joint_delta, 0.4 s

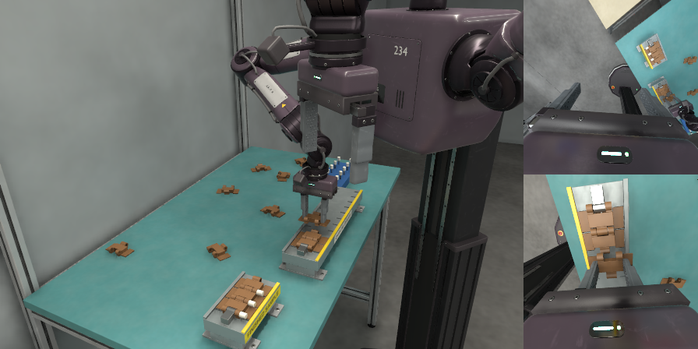R joints 75 49 -121 137 -66 -37 -46, 209 -168 111, 0 0 -100, 63 -78 0, 43. L joints -21 141 38 108 -79 46 139, 438 266 481, 0 0 -100, 0 -100 0, 110. Torso joints 888. Base. Camera 716 699 684, -35 -85 -41, -92 39 -3

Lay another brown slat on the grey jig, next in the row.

R483476498489506487499487 L500499500500500500500500 B500500500
